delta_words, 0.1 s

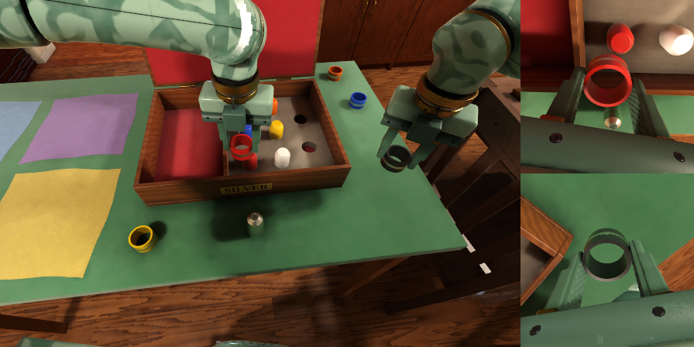R 252 348 288, 0 100 0, 88 0 -47, 44. L -37 352 321, -1 100 0, 100 1 -9, 44. Base. Head 6 54. Camera 483, 0 81 58, 100 0 0

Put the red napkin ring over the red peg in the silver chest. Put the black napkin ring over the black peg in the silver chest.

R up 9 away 3 tipaway 0 close 5 L right 7 down 3 away 18 tipaway 0 close 5
